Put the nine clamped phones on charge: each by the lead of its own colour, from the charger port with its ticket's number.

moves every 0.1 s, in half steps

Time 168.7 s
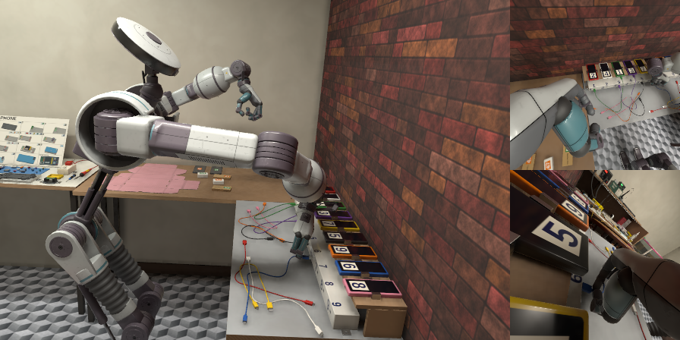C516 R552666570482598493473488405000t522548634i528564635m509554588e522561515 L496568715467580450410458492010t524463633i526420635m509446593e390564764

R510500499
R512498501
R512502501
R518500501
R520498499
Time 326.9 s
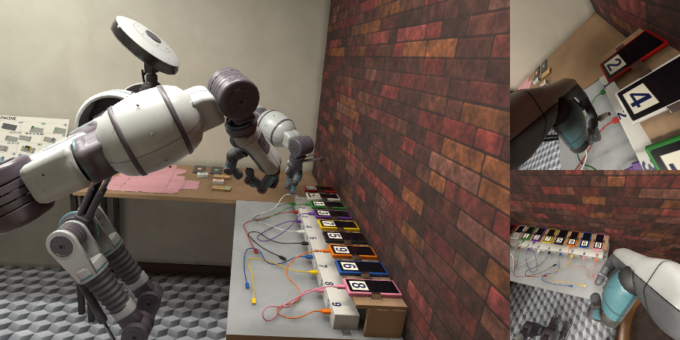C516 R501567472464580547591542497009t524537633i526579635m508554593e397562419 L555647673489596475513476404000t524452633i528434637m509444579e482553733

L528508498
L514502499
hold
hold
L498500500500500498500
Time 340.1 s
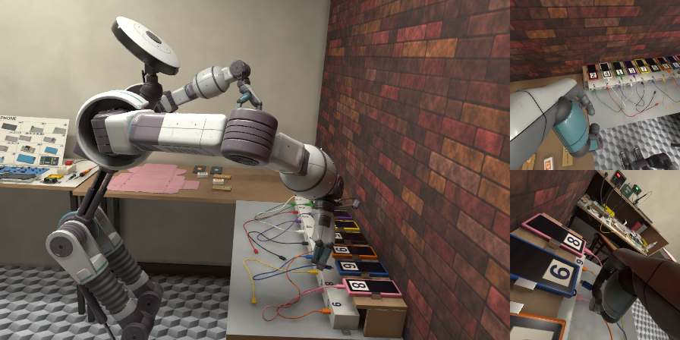C516 R561646520490599500481498402000t524549633i528566635m509555579e503541473 L496568715467580450410458491010t524463633i526420636m509446593e389563764

R504500492510474493500
R502500492510474493500
R502502494508478494500
R504500496506486496500
R506500498504492498500
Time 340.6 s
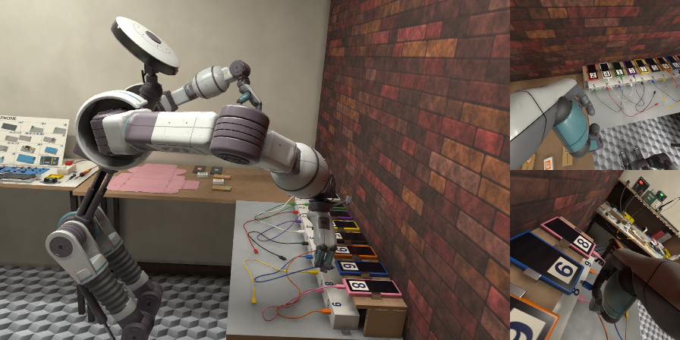C516 R562646518495600506502506400000t524549633i528566635m509555579e498538466 L496568715467580450410458491010t524463633i526420636m509446593e389563764

R508500500
R510500499
R512500499
R516500499
R520500499
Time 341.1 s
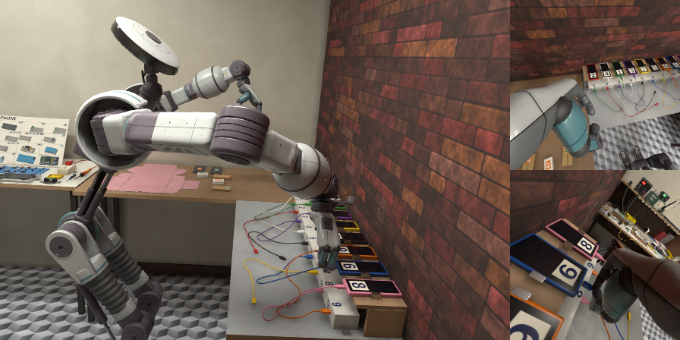C516 R565646518495600507503507400000t524549633i528566635m509555579e498539467 L496568715467580450410458491010t524463633i526420636m509446593e389563764

R522498501
hold
R516500501
hold
hold
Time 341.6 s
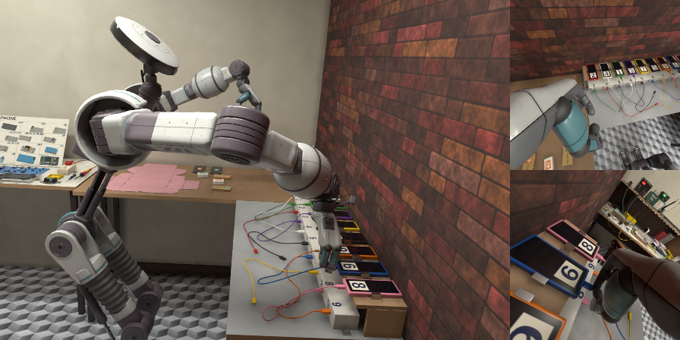C516 R566646518495600507502507400000t523549633i528566635m509555579e499539467 L496568715467581450410458491010t524463633i526420636m509446593e389563764

R512500499t505523486m500501500 L513514485t500499500i500503499
R508500500t504515490i503486490m500500503 L524528469502500500500t501495500i501505499
R506500502t502500497i500501497m500500507 L533544452506500498500t501495498i501506497m500500499
R502500500t501489500i498511499m500502510 L541556440508498498500t501500500i500501500m500500501
R500500500t501487501i498513501m500500511 L542562430508498496500t500499501i500500501
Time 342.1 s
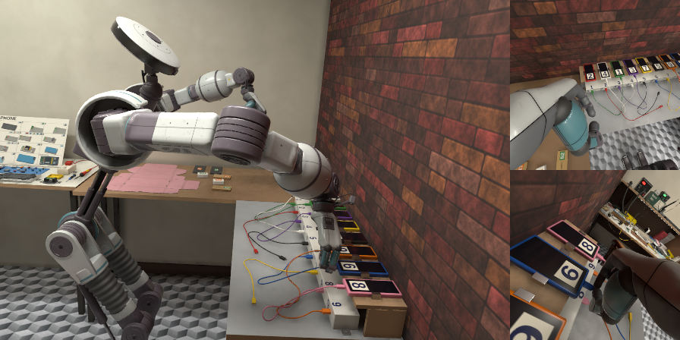C516 R566646518495600507503507400000t524547632i528569633m509555585e499539467 L502577706468582453409459489003t524459632i527425634m509446592e393560764

R496498500t501488502i498513502m500499507 L544564427508496496500t501496498i501505498m500500499
R492496500t500495501i499505501 L542564428510496493500t500501500i500500501m500499500
R492490498t500499500i500501500m500500501 L540564428510496493500t500499500i500501500
R486478497i500499500 L542562428512496491500t499501502i499497502m500500501
R480464493i500499500 L542562428512496491500
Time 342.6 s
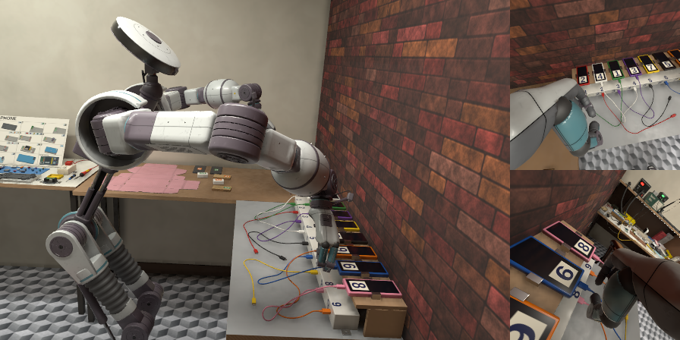C516 R563643518495600507503507400010t524537633i526580635m509555593e497538465 L515596685474588462408465483003t524459633i527425635m509445593e406555764

R471458490500498502500 L542564426512496491500
R463456486502496502500e468472468 L542564426512494491500e582474491
R453448479506488502500 L540562424514494491500e589472485
R440440469508476504500 L536560422514494491500e597472481
R428434460512466505500 L527560416514496491500e603478472
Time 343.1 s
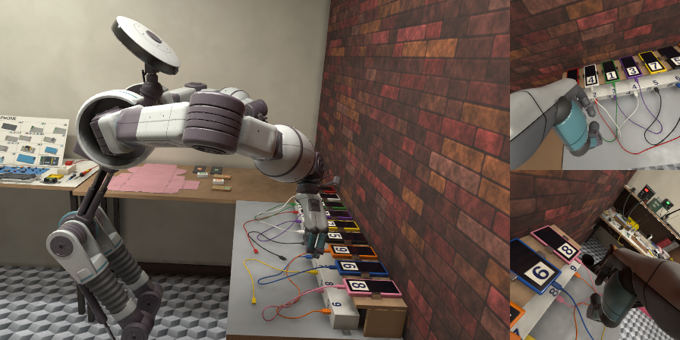C516 R550628512492599510516511402010t524537633i526580635m509555593e484531453 L525613665480594471407473476003t524459634i526425636m509446593e430548761

R422428458518460507500 L521556415513496489500e604482466
R423424456522454505500 L513554411513494489500
R425424454524450505500 L505552408514494491500
R433424454526450503500 L497548406512496491500
R439430455528450500500 L491544408512496491500
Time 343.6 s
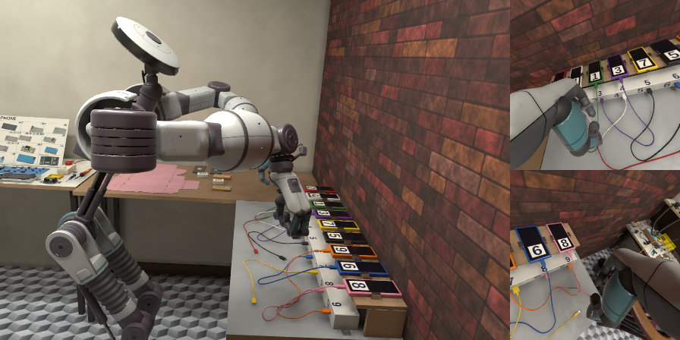C516 R530607500482595524555530422010t524537633i526580635m509555593e446536428 L527628641489598482406484469003t524459634i526425636m509446593e460545749

R443430453528450500500 L483540409512496491500e614500422
R443426449530450498500 L477538405512496491500e617498409
R443422445532450496500 L473536403512496491500
R445422441534452494500 L469536404512496493500
R447418439534456494500 L467534404512496493500
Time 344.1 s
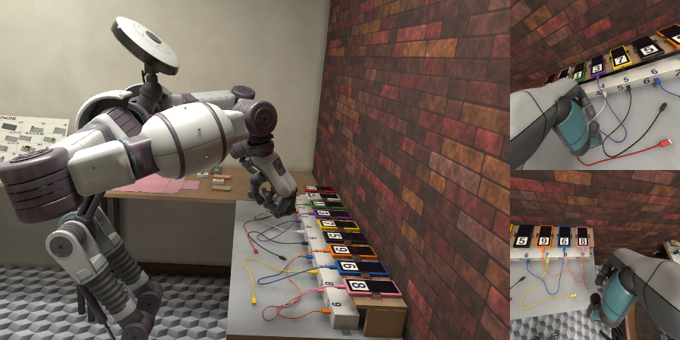C516 R514586486472588538584542465010t524537633i526580635m509555593e412557419 L521637616497600492407494464003t524459634i526425636m509446593e491547724

R447418441532460494500 L467536406510496493500
R451424445528468494500e444516501 L471534411508496496500e581528373
R457432450522474497500e458496500 L473534419508498496500
R464442458516480497500e466494500 L478536435506498496500
R474458471510490497500e482500501 L483542451504498498500
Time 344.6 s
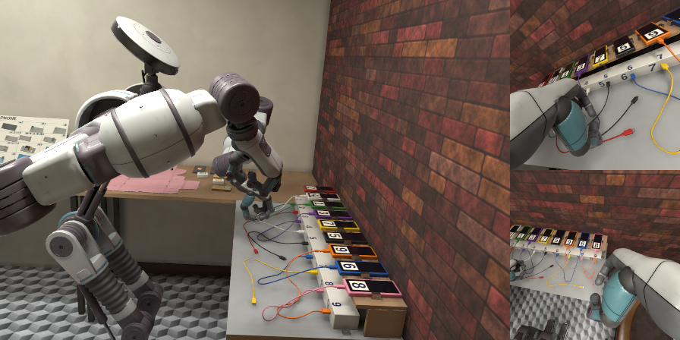C516 R502569473466582546591541495010t524537633i526580635m509555593e398563419 L514647595502600499408501461003t524459634i526425636m509446593e511556692

R489480489506496502500e496502500 L488550469504500498500
R498492498 L493554480504500498500
L497560490
L500560496
R500500500500500500500 L500552500
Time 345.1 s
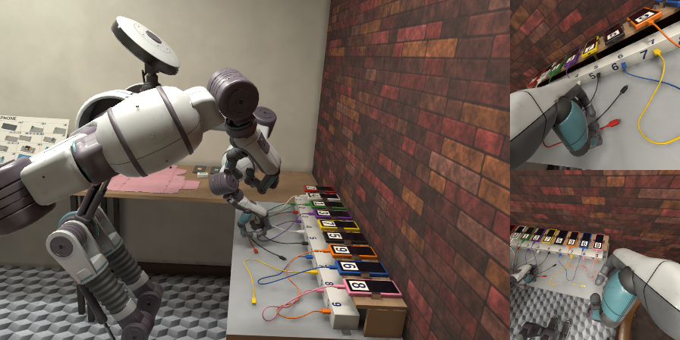C516 R501567472465581547591542497010t524537633i526580635m509555593e397563419 L513662591503600501408503461003t524459634i526425636m509446593e515567682

L498542502
R500500500 L500524502
hold
hold
hold
L503506488t500502500i500498500
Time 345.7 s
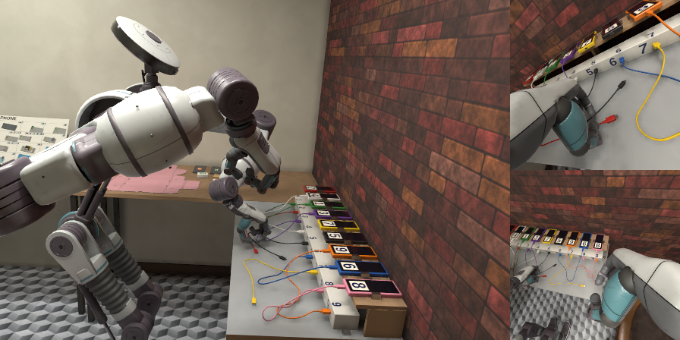C516 R501567472465581547591542497010t524537633i526580635m509555593e397563419 L513667591503600501408503461003t524459634i526425636m509446593e514570682

L507512478
L507516474500498498500
L507514478
L505516486
L502516494
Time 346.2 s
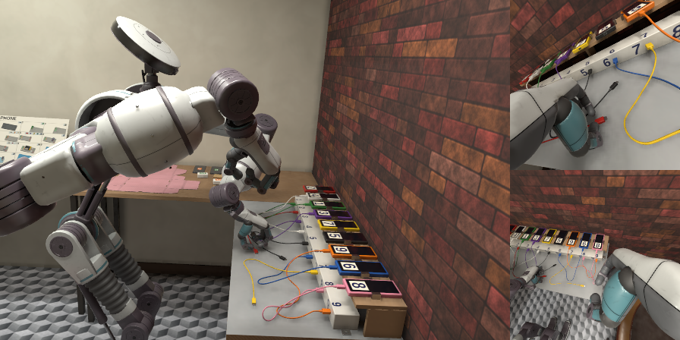C516 R502567472465581547591542497010t524537633i526580635m509555593e397563419 L514670586504600501408504460006t524460634i526423636m509446593e516574676

L500516500
L500514500
L500510500
hold
hold
L500502500t500496500i500504500
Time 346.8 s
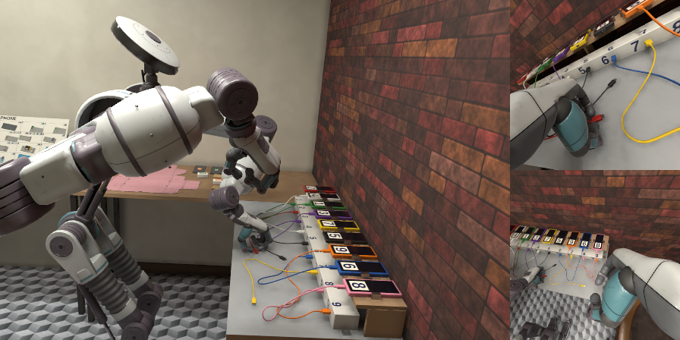C516 R501567472465581547591542497010t524537633i526580635m509555593e397563419 L514673585504600501408504460006t524460633i527423635m509446593e515575675

Lt500495500i500505500
hold
Lt500497500i500505500
Lt501498498i501504498m500500499
L500502500t502489494i502511494m500500496
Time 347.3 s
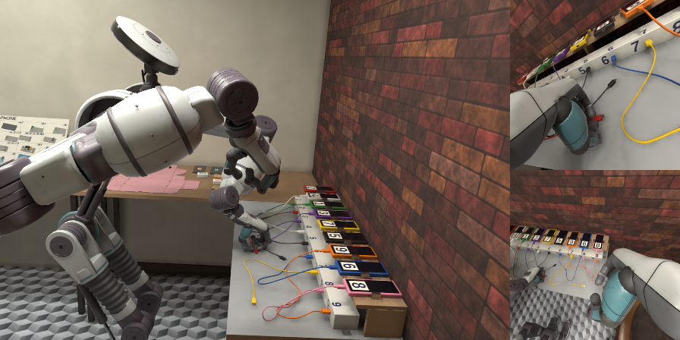C516 R501567472465581547591542497010t524537633i526580635m509555593e397563419 L514673585504600501408504460000t524456633i527428635m509446593e515575675

Lt503481489i504518489
Lt503479488i504520487m500500496
Lt503478488i504521487m500500496
Lm500500496
Li504522487m500500496
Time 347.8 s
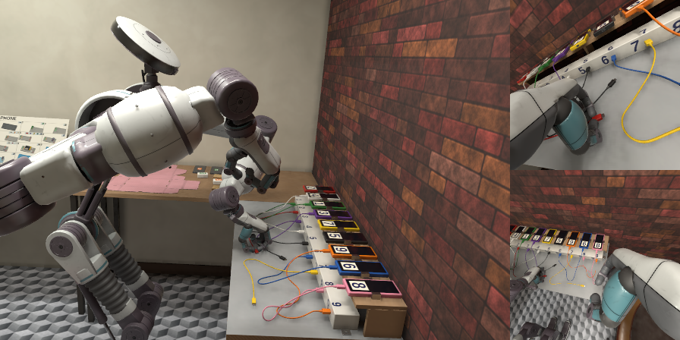C516 R501567472465581547591542497010t524537633i526580635m509555593e397563419 L514673585504600501408504460000t525455632i528428635m509445586e515575675

Lm500500496
L500498500
L498488502t503478487m500500496
L498476504
L500462502
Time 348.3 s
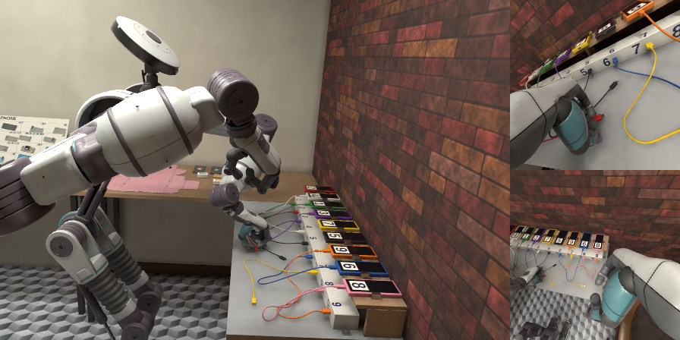C516 R502567472465581548591542497010t524537633i526580635m509555593e397563419 L514670586504600501408504460000t524455633i527428636m509445580e516574676

L500450504m500499498
L503432516500492500500e501452518
L510420534500484500500e501418520
L517428559500478502500e490420541
L523442581502474502500e480440567
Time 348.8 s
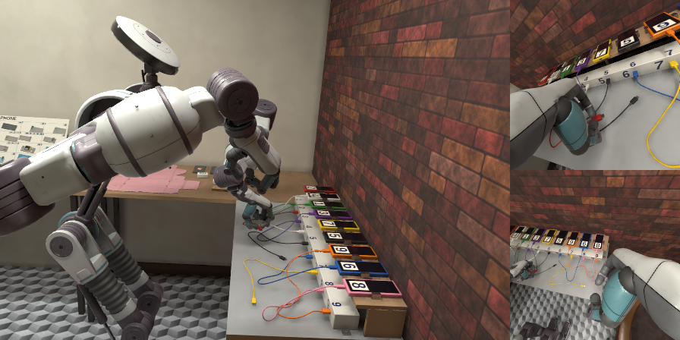C516 R501567472465581548591542497010t524537633i526580635m509555593e397563419 L517652595503600501414503449000t524455633i527428636m509444579e515558682

L525454593502470502500
L527458597500468500500e464466580
L527462597500466500500e466440566
L527462597502464500500e463442564
L527466595502464500500e460464566
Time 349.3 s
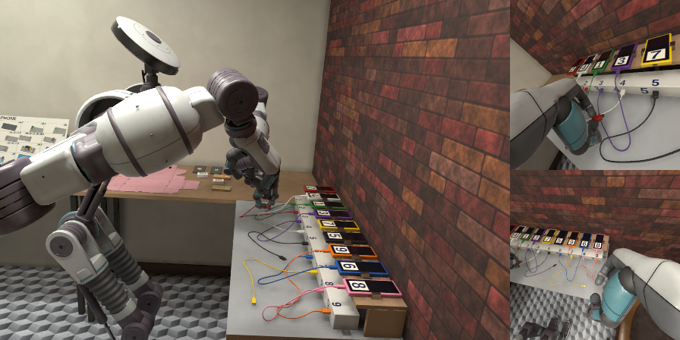C516 R501567472465581548591542497010t524537633i526580635m509555593e397563419 L524641621503600502434503425000t524455633i527428636m509444579e505546703

L527470595502464500500e458478564
L525478597502462502500
L529480597502462500500
L527488595500464500500
L527490595500464500500
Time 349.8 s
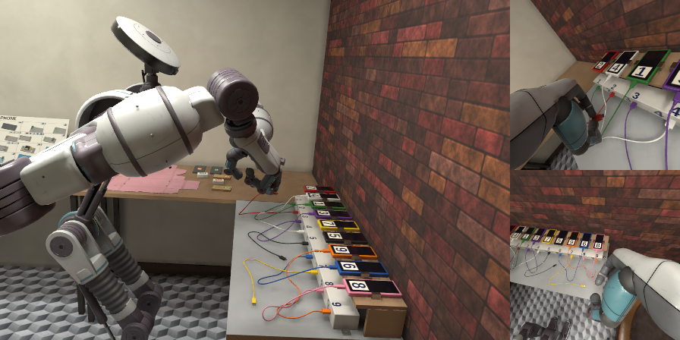C516 R502567472465581548591542497010t524537633i526580635m509555593e397563419 L531636647502600502463503407000t524455633i527428636m509444579e493543721

L528496599502464500500e457498548
L530502601502464500500e460500540
L530508601502464500500e462506538
L530512601502466500500e462510538
L530514601502470500500e464512534
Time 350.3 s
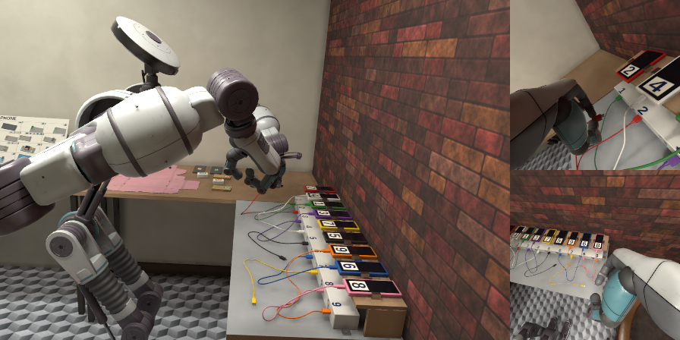C516 R501567472465581548591542497010t524537633i526580635m509555593e397563419 L538637672500600503493503400000t524455633i527428636m509444579e481544733

L530514599500474500500e464510532
L527516585500478500500
L526514567502484500500
L529512548502488498500
L530514536502492498500
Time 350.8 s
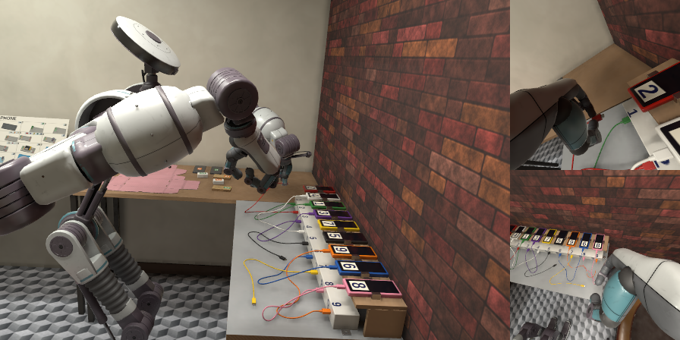C516 R501567472465581547591542497010t524537633i526580635m509555593e397563419 L546641694500600503512503401000t524455633i527428636m509444579e474547739

L534516528
L537518524502498500500
L541518518
L543520510500500498500
L540518504e523502481
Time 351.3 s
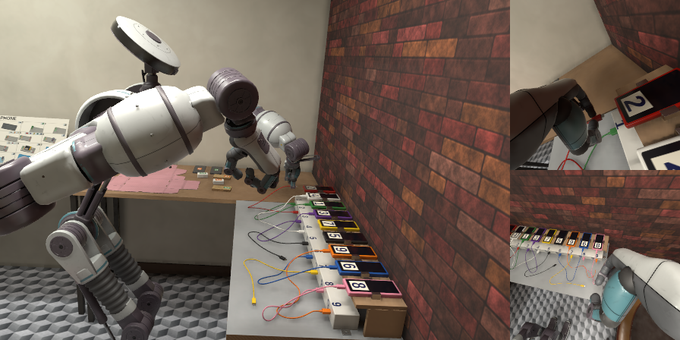C516 R502567472465581547591542497010t524537633i526580635m509555593e397563419 L557646699499600503514504401000t524455633i527428636m509444579e478549736

L534516502
L522506501
hold
hold
L498500500
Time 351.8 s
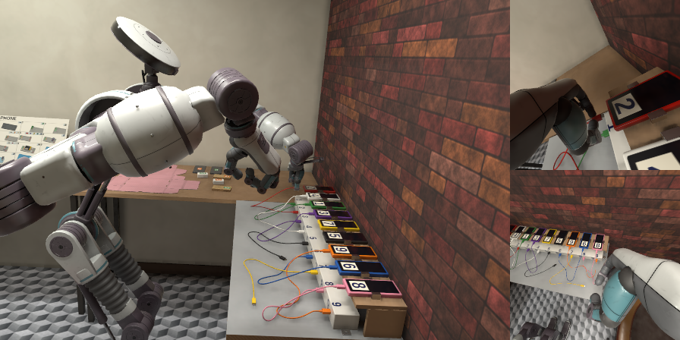C516 R501567472465581547591542497010t524537633i526580635m509555593e397563419 L560648699500600504514504401000t524455633i527428636m509444579e481550733

hold
L504502498502502498500
L510502497502504496500
L510502497502502496500
L510500499502502496500t504479488i505522485
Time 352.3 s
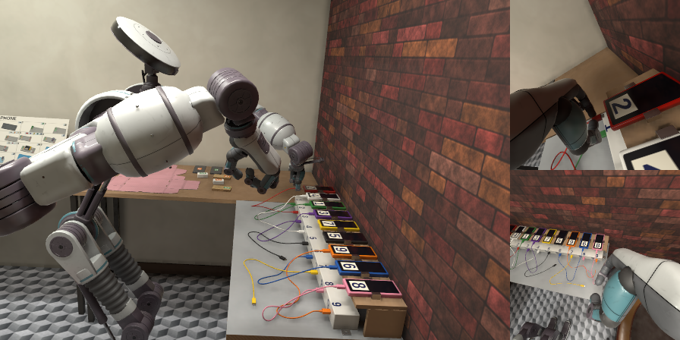C516 R501567472465581547591542497010t524537633i526580635m509555593e397563419 L562648699503600505512505401000t524455633i527428636m509444579e482550733

L508500500
L508500500
L510500499
L512500499
hold
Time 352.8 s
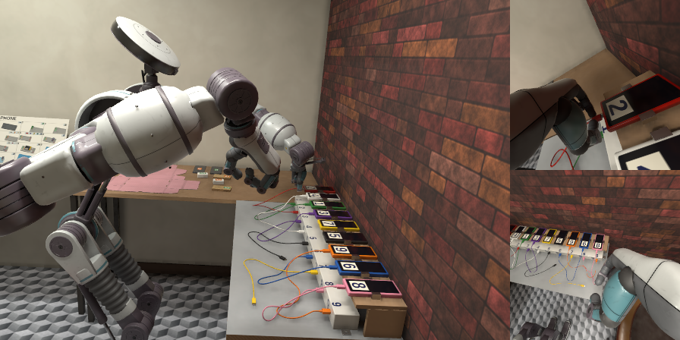C516 R501567472465581547591542497010t524537633i526580635m509555593e397563419 L564648699503600505512505401000t524455633i527428636m509444579e483550732

hold
hold
L510500499
L512498499
L512498499
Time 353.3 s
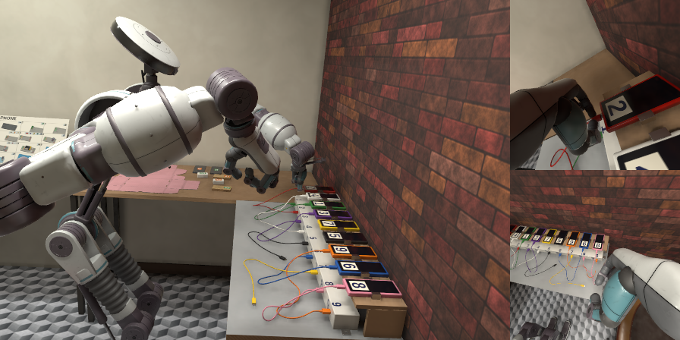C516 R501567472465581547591542497010t524537633i526580635m509555593e397563419 L565648699503600505512505401000t523455633i527428636m509444579e483550732

hold
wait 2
L512498499
L516498499
L518498499
L518500499t505478487i505522486
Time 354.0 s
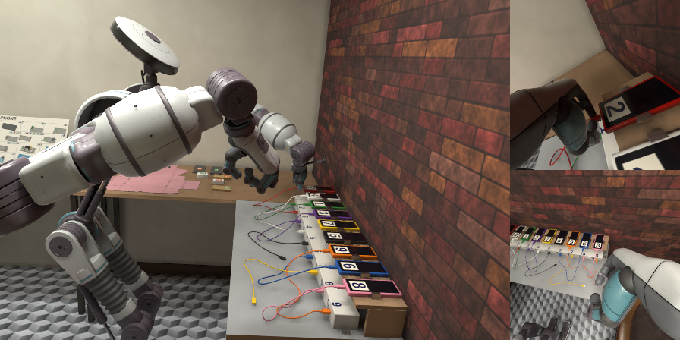C516 R501567472465581547591541497010t524537633i526580635m509555593e397563419 L566648699503600505512505401000t522455633i527428636m509444579e484550731

L514502499
hold
hold
hold
L502502500
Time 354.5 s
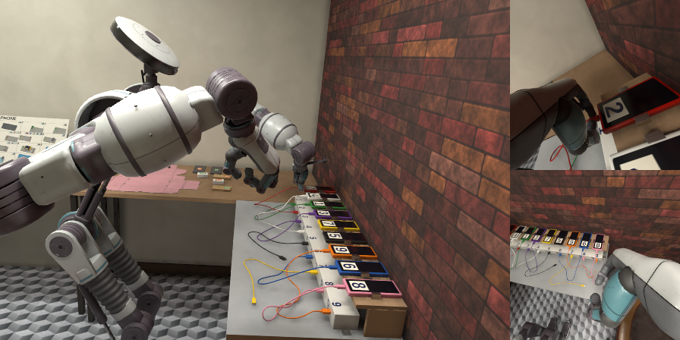C516 R501567472465581547591541497010t524537633i526580635m509555593e397563419 L566648699504600505512505401000t521454632i527429635m509444579e484550731

hold
L504502500
hold
L500500500500500500500
hold
hold
